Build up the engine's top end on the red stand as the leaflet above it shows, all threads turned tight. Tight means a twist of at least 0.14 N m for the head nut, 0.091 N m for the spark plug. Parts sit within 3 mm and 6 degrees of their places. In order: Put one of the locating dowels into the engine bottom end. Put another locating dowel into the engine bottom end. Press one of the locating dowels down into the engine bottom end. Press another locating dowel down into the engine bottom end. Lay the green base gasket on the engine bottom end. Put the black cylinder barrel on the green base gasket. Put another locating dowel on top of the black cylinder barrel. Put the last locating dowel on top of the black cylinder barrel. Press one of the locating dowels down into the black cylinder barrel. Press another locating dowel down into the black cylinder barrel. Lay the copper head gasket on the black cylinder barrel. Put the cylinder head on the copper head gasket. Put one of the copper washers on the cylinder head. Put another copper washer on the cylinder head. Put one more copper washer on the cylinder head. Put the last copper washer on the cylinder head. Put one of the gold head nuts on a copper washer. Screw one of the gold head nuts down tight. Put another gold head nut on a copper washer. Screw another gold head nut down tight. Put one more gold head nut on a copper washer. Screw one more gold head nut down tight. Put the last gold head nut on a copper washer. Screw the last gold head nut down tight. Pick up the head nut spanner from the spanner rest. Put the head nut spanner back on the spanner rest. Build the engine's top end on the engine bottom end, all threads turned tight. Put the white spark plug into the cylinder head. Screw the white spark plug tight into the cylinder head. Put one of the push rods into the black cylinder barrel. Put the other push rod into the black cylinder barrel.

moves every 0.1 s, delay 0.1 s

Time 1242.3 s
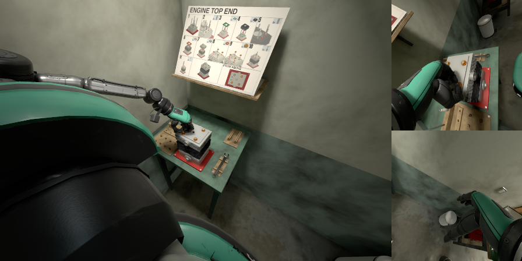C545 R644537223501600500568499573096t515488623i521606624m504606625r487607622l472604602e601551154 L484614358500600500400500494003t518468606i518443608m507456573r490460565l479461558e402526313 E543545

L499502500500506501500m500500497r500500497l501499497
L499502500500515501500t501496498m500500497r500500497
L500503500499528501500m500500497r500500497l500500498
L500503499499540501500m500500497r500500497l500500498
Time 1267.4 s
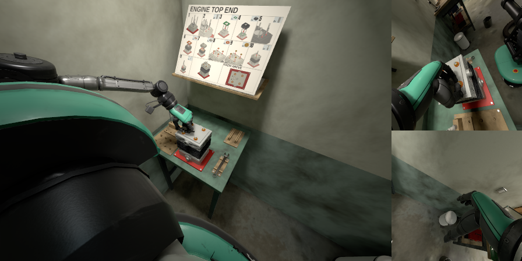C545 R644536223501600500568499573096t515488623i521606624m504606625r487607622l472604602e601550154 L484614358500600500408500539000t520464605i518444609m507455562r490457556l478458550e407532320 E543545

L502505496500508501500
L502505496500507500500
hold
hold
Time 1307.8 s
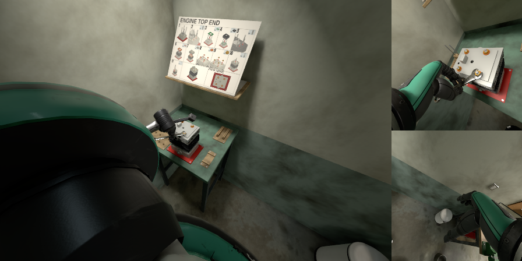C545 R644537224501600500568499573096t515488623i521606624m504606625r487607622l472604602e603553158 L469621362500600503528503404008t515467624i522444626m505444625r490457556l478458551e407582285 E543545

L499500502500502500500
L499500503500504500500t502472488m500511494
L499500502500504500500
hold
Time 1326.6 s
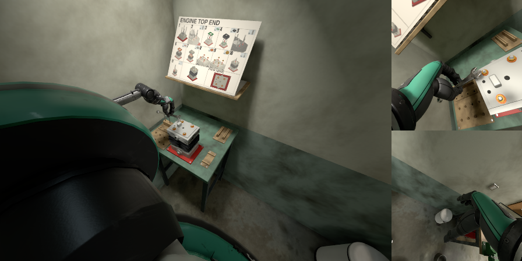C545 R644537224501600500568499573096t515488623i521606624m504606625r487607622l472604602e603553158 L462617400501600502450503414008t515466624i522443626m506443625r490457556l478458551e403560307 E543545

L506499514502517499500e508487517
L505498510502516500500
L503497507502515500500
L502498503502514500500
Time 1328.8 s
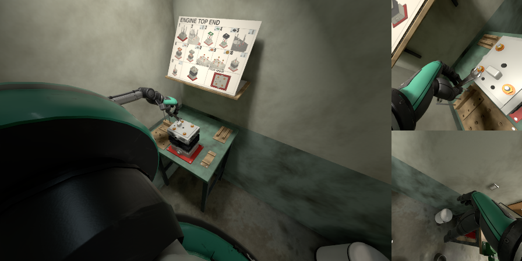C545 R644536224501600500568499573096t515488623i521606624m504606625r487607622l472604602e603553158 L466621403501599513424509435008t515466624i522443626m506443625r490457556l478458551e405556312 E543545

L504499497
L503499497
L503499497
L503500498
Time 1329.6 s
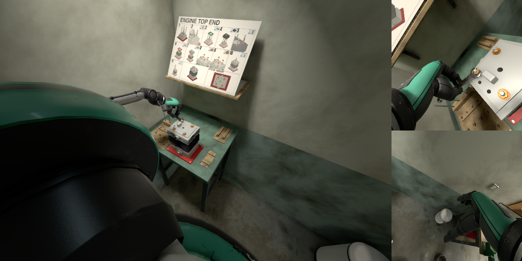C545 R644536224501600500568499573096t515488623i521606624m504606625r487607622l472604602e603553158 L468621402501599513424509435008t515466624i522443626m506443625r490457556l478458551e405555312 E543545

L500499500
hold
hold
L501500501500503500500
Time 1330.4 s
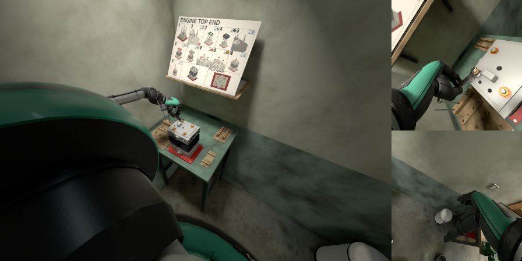C545 R644536224501600500568499573096t515488623i521606624m504606625r487607622l472604602e603553158 L469621402502599513419509441008t515467624i522443626m506444625r490457556l478458551e406555314 E543545

L501499501
hold
Li497513495
hold
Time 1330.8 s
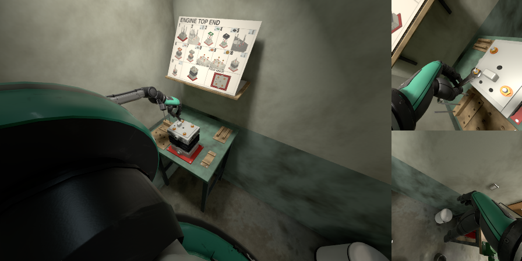C545 R644536224501600500568499573096t515488623i521606624m504606625r487607622l472604602e603553158 L470621403502599513418509443008t515467624i525443626m506444625r490457556l478458551e407555315 E543545

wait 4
L501500499
hold
hold
L503499500500504500500
L504499501500507500500
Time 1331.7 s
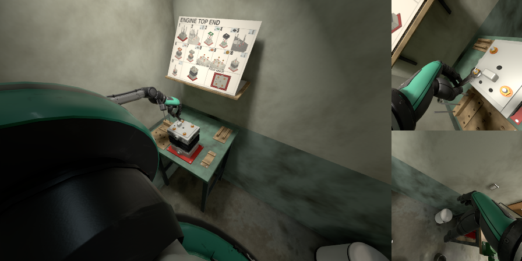C545 R644536224501600500568499573096t515488623i521606624m504606625r487607622l472604602e603553158 L470621403502599513418509443008t515466624i524443626m506444625r490457556l478458551e407555314 E543545

hold
L502499501
L502499500500501500500
hold
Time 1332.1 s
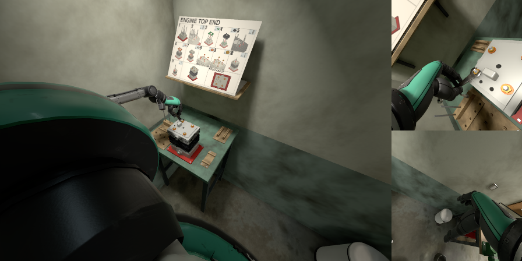C545 R644536224501600500568499573096t515488623i521606624m504606625r487607622l472604602e603553158 L471621403503599512415509448008t515466624i524443626m506444625r490457556l478458551e408556315 E543545

hold
hold
hold
L502499500500504500500
L504499501500507500500e505500505
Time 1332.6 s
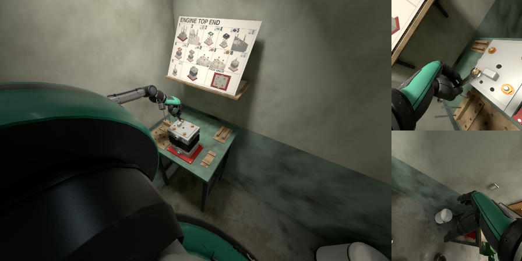C545 R644536224501600500568499573096t515488623i521606624m504606625r487607622l472604602e603553158 L471621403503599512414509449008t515466624i524443626m506444625r490457556l478458551e408556316 E543545

Le504499504
hold
hold
hold
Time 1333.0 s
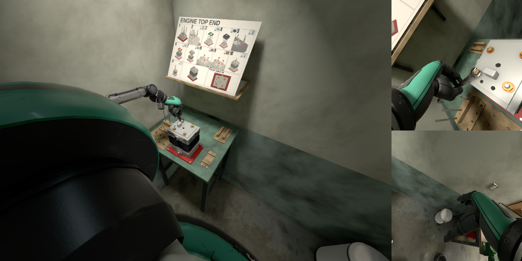C545 R644537224501600500568499573096t515488623i521606624m504606625r487607622l472604602e603553158 L471622403504599512412509454008t515466624i524443626m506444625r490457556l478458551e410556317 E543545

hold
hold
hold
L503499501500504500500i497514494
L504499501500507500500
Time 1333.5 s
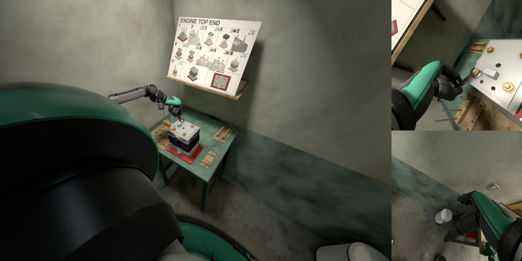C545 R644537224501600500568499573096t515488623i521606624m504606625r487607622l472604602e603553158 L471622404504599512412509454008t515466624i524443626m506444625r490457556l478458551e410556317 E543545

L504499501500506499500
hold
hold
hold
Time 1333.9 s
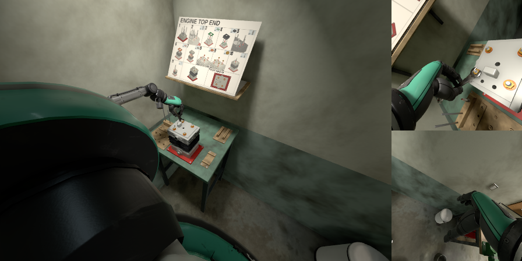C545 R644537224501600500568499573096t515488623i521606624m504606625r487607622l472604602e603553158 L472622404505599512409510460008t515467624i524443626m506444625r490457556l478458551e412558318 E543545

hold
hold
hold
L502499500500504500500
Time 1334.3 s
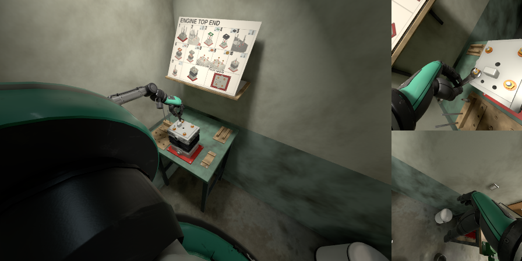C545 R644537224501600500568499573096t515488623i521606624m504606625r487607622l472604602e603553158 L472622404505599512409510460008t515467624i524443626m506444625r490457556l478458551e412558318 E543545

L504499501500507500500
L504499501
L503499500
L502499500500501500500
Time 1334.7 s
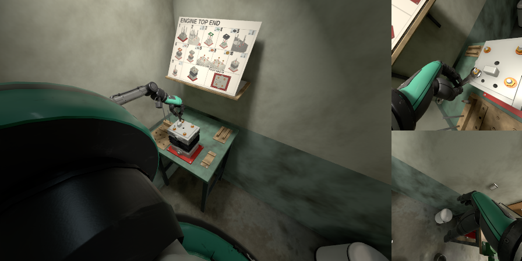C545 R644537224501600500568499573096t515488623i521606624m504606625r487607622l472604602e603553158 L473622405506599511407510466008t515467624i524443626m506444625r490457556l478458551e414560319 E543545

hold
hold
hold
hold
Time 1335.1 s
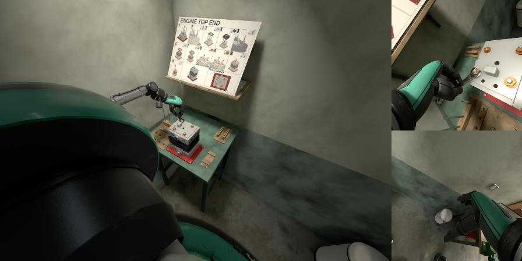C545 R644537224501600500568499573096t515488623i521606624m504606625r487607622l472604602e603553158 L473622405506599511406510466008t515467624i524444626m506444625r490457556l478458551e414560319 E543545

L503499500501504500500
L504499500501507500500
L504499500
L503499500
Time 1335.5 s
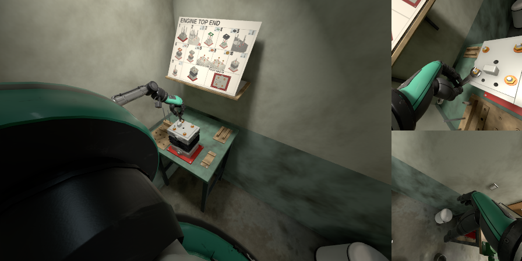C545 R644537224501600500568499573096t515488623i521606624m504606625r487607622l472604602e603553158 L474622405507599512405510472008t515467624i524443626m506444625r490457556l478458551e415561320 E543545

hold
hold
hold
hold
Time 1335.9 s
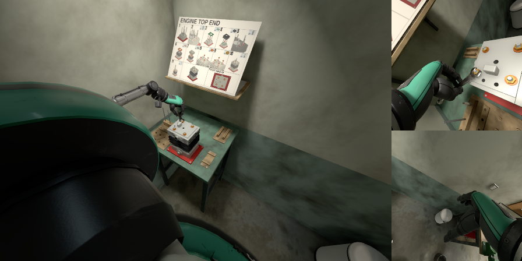C545 R644537224501600500568499573096t515488623i521606624m504606625r487607622l472604602e603553158 L474622405507599512404510472008t515467624i524444626m506444625r490457556l478458551e416561320 E543545

hold
L503499500500504500500
L505499501500507500500
L505499501500506500500
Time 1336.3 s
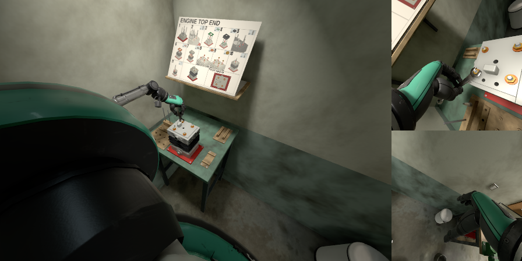C545 R644537224501600500568499573096t515488623i521606624m504606625r487607622l472604602e603553158 L474622405507599511404510475008t515467624i524443626m506444625r490457556l478458551e416562320 E543545

hold
Lt503472488m500509495
hold
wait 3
L501499499500498500500
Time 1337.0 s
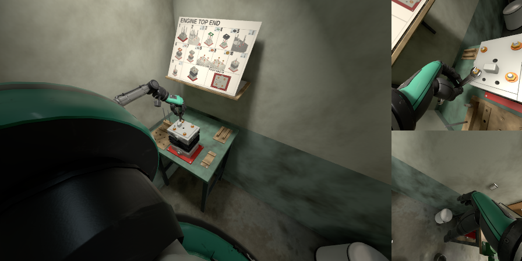C545 R644537224501600500568499573096t515488623i521606624m504606625r487607622l472604602e603553158 L475622405507599511403509479008t516467624i524444626m507445625r490457556l478458551e418563322 E543545

L500499498500495500500
L498499498500493500500e490492497
L498499498500494500500
L499499498500496500500
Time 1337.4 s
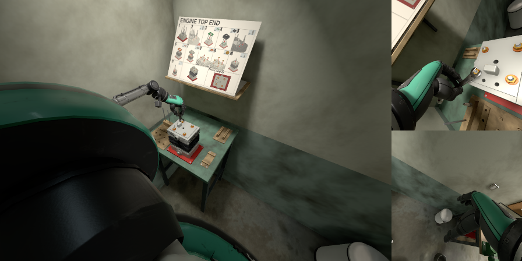C545 R644537224501600500568499573096t515488623i521606624m504606625r487607622l472604602e603553158 L474622405506599511404509473008t516467624i524444626m507444625r490457556l478458551e416561320 E543545

hold
hold
hold
hold
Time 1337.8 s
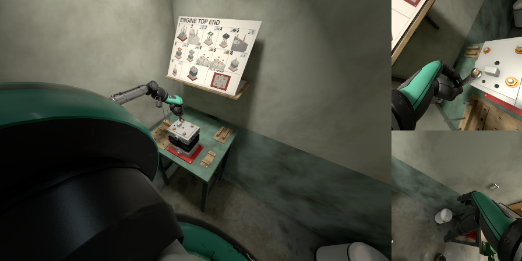C545 R644536224501600500568499573096t515488623i521606624m504606625r487607622l472604602e603553158 L474621405506599512405509469008t515466624i524444626m507444625r490457556l478458551e414560320 E543545

hold
hold
L499499500
L498499501
L497499503t504472488m498511494
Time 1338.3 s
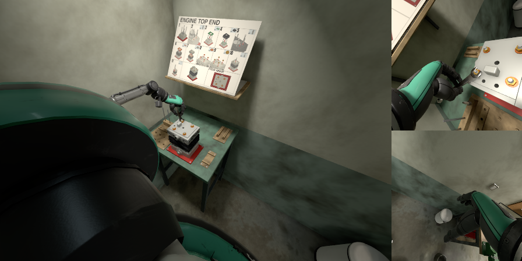C545 R644536224501600500568499573096t515488623i521606624m504606625r487607622l472604602e603553158 L474621405506599511405509470008t515466624i524443626m507444625r490457556l478458551e414560320 E543545

L497499505
L496498506
L495497507m501509496
L495493508t503473489i497516494m501507498
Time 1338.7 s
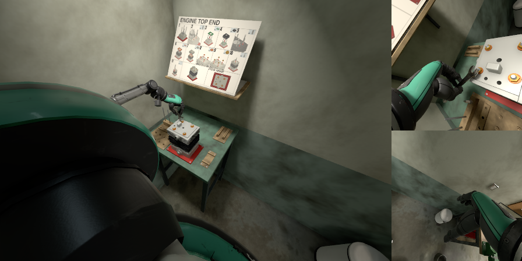C545 R644536224501600500568499573096t515488623i521606624m504606625r487607622l472604602e603553158 L472621407506599511405509470007t516465624i524443626m504445624r490457556l478458551e415560321 E543545

L496489507
L501487504500503500500t503475490m499511495
L508488500500506500500t505477490i495516494m499513493
L517493496499510500500
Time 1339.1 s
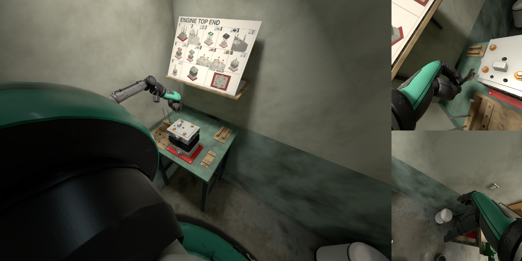C545 R644536224501600500568499573096t515488623i521606624m504606625r487607622l472604602e603553158 L472617409506599511404509472000t514455621i525449624m505448624r490457556l478458551e417560322 E543545

L524497494499513500500t503486493i496510496m500509495
L527499493500515500500
L526499493500516500500t500508505i499499501m501500502r500502511l501503509
L524500492500516500500t500507504i500499501
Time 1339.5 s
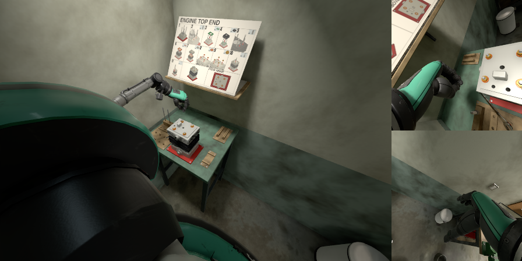C545 R644536224501600500568499573096t515488623i521606624m504606625r487607622l472604602e603553158 L481615407508599509401509490000t515453620i524450624m505449623r490458556l478459551e423563325 E543545

L523500492500515500500t501504504
L522500492500515500500t501500500i499503499m501502499r500500502
L521499493500514500500i499503499r500500498l500499498
L513499496500509500500t500498499i499503499r500500497
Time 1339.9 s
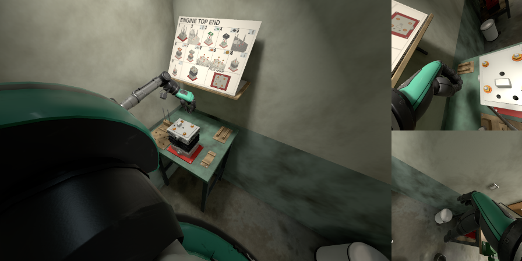C545 R644536224501600500568499573096t515488623i521606624m504606625r487607622l472604602e603553158 L491615404510599507401509512000t515457624i524449625m506449625r490459566l479461560e432565329 E543545

Lr500500497l501500497
Lm499502499r500500497l500500498
hold
Lt500502501i500497501m499503498
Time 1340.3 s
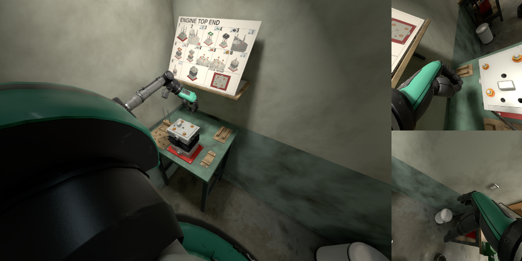C545 R644536224501600500568499573096t515488623i521606624m504606625r487607622l472604602e603553158 L493615403510599507402509517000t515457624i524449625m506449625r490459562l479461556e435565331 E543545

Lt500516504i502482504m499510488
Lt499532504i497462503m499513469r500500502
Lt499544499i494455498m500506458l501500502
Lt501533497i492467495m501497466r500501503l500500503
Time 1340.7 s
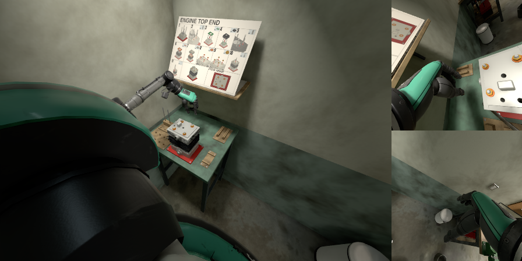C545 R644536224501600500568499573096t515488623i521606624m504606625r487607622l472604602e603553158 L493615403511599507402509517025t514481628i523420629m505462600r490460562l478461556e435565331 E543545

Lt501522496i494482495r500500502l500500502
Lt500512497r500500502l500500502
hold
Lt500498500i499502500m500499499
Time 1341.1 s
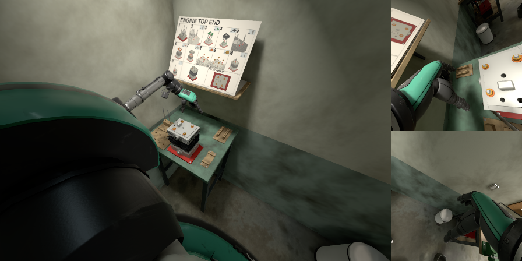C545 R644536224501600500568499573096t515488623i521606624m504606625r487607622l472604602e603553158 L493615403511599507402509517070t515511624i516395624m506457575r490460565l479461559e435565331 E543545

L499500500500498500500t500490501i499507501
L497499500499495499500t500488501i499512501
L493499500497490498500t500487500i500509500
L490500500496486497500t500488500i500506499
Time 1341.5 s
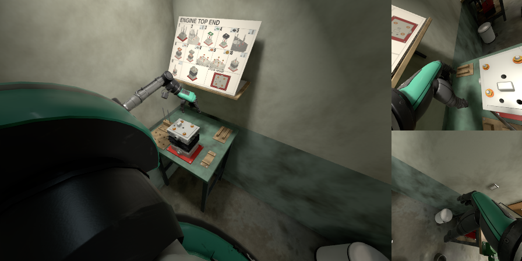C545 R644536224501600500568499573096t515488623i521606624m504606625r487607622l472604602e603553158 L492615403511599506401510512054t515500624i515407627m506456574r490460566l479461560e434565330 E543545

L488501501496483496500t500488500i500508499
L488500501496482496500t500494500i500510500
L488499501495482496500t500496500i500511500
L489499501495482496500t500497500i500505500
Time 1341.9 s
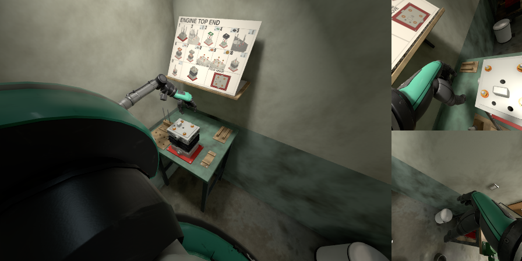C545 R644536224501600500568499573096t515488623i521606624m504606625r487607622l472604602e603553158 L488615403515599503402515488036t515488624i515418626m506456574r490460566l479461560e426566326 E543545

L489499501496482496500i500503500
L489500500496483496500t500497500
L489499500495483496500i500504500
L488499501495483496500t500499500i500501500e484492491
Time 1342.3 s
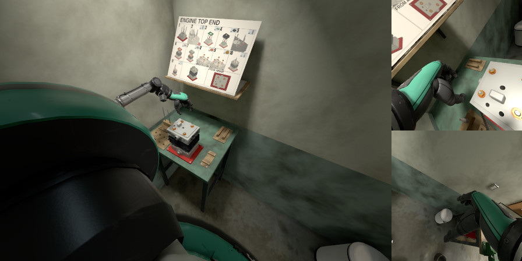C545 R644536224501600500568499573096t515488623i521606624m504606625r487607622l472604602e603553158 L483615403520598501409519463031t515485624i515422626m506456574r490460566l479461560e418564321 E543545

L489498502496483495500t500499500e484490491
L489498501496483495500
L489499501496483495500
L489499500496484495500
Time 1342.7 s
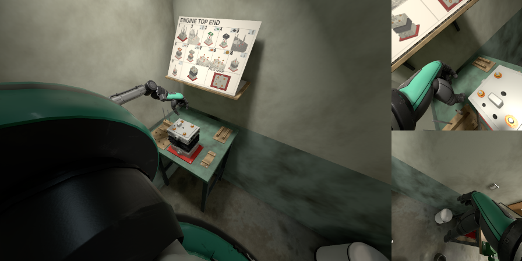C545 R644536224501600500568499573096t515488623i521606624m504606625r487607622l472604602e603553158 L479615404526597501422521441029t515484624i515423626m506456574r490460566l479461560e412560318 E543545

L488501500495484495500
L486503499495483495500
L485506498495483495500
L484507497495483494500
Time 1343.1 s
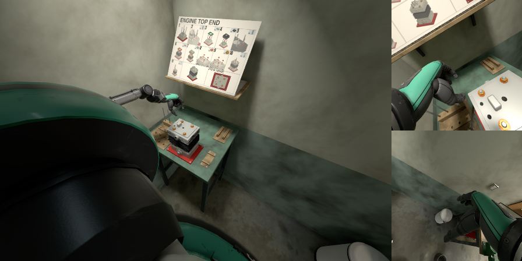C545 R644537224501600500568499573096t515488623i521606624m504606625r487607622l472604602e603553158 L474615404533595501440522423029t515484624i515423626m506456574r490460566l479461560e407559313 E543545

L483510496495483494500
L481512495496483495500
L480515493496484495500e489497485
L480517492496484495500e491499486
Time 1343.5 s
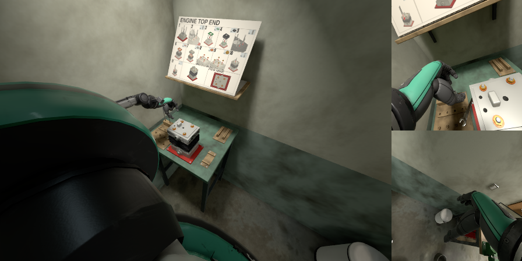C545 R644536224501600500568499573096t515488623i521606624m504606625r487607622l472604602e603553158 L467619402539592504463520409029t515484624i515423626m506456574r490460566l479461560e403560307 E543545

L480520492495484495500e493502486
L479522492495485495500e494503487
L479523492495485494500
L479523493495484494500
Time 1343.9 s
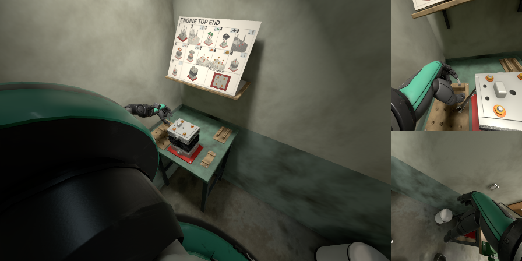C545 R644536224501600500568499573096t515488623i521606624m504606625r487607622l472604602e603553158 L459628399545589507485516402029t515484624i515423626m506456574r490460566l479461560e400560301 E543545

L480522494494484494500
L481521495494484494500
L483520496494484494500
L484520497494484494500
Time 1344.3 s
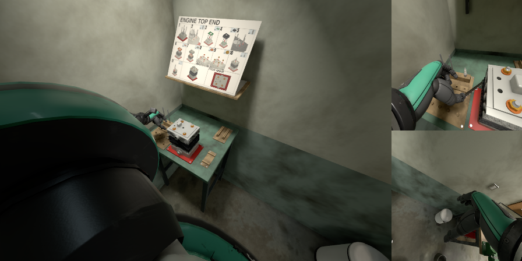C545 R644536224501600500568499573096t515488623i521606624m504606625r487607622l472604602e603553158 L451636397550586511509508401029t515484624i515423626m506456574r490460566l479461560e399565295 E543545

L486519498494484493500
L488519499495485494500
L494521500496489496500
L500524501497494497500
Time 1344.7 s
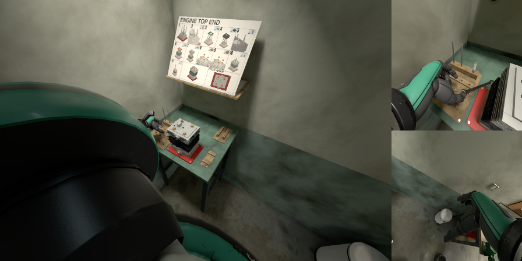C545 R644536224501600500568499573096t515488623i521606624m504606625r487607622l472604602e603553158 L446644396555582516530499405029t515484624i515423626m506456574r490460566l479461560e403575289 E543545

L505526503499497499500
L507528503
L507523502
L504516502
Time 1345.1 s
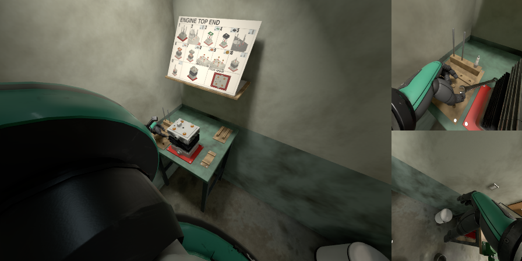C545 R644536224501600500568499573096t515488623i521606624m504606625r487607622l472604602e603553158 L448655397555582517534497406029t515484624i515423626m506456574r490460566l479461560e408582290 E543545

L502508501500500500500
hold
L500500500
hold
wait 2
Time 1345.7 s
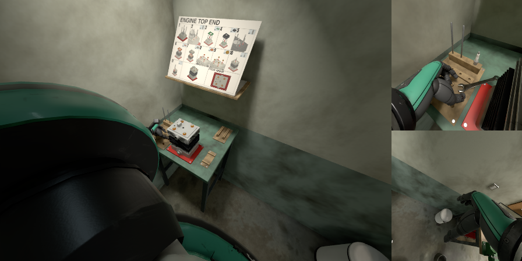C545 R644536224501600500568499573096t515488623i521606624m504606625r487607622l472604602e603553158 L449658397555582517534497406029t515484624i515423626m506456574r490460566l479461560e411583292 E543545

hold
hold
hold
L499500500
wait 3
L500501500
L501502500
L502505501499500500500
L502508501
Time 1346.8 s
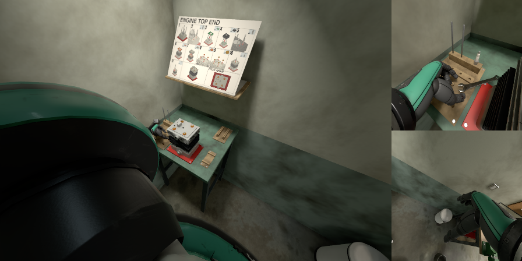C545 R644536224501600500568499573096t515488623i521606624m504606625r487607622l472604602e603553158 L448659397555582517534497406029t515484624i515423626m506456574r490460566l479461560e411583292 E543545

L503509501499500501500
L504509501499499501500
L503509501
L503509501499500500500
